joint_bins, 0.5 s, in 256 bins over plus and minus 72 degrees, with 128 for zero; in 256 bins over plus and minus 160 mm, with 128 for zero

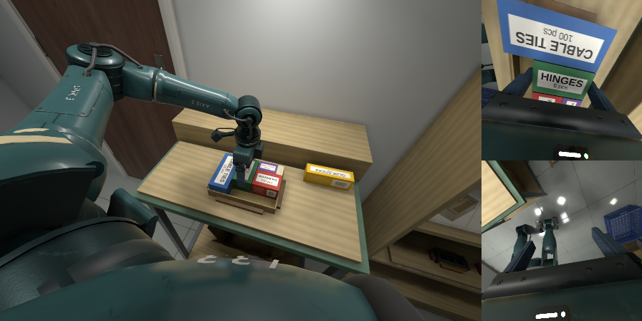R joints -9 110 30 133 -62 90 -130, 292 -297 271, 0 0 -100, 0 -100 0, 110. L joints 97 53 -114 108 -91 71 -21, 432 246 66, 0 -1 -100, 97 26 0, 98. Torso joints 400. Base. Head 34 46. Camera 97 45 510, 58 39 -71, 56 -83 0

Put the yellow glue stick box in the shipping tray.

128 128 128 128 128 128 128 255 128 128 128 128 128 128 128 255 128 128 128 128 128 128
